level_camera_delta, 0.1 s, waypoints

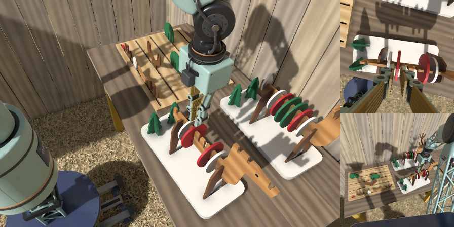R 92 596 495, 0 100 1, 55 0 -84, 15. Base. Camera 875, 1 76 65, 100 -1 0

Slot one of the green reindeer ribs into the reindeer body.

R498476521500500500500 B500500500
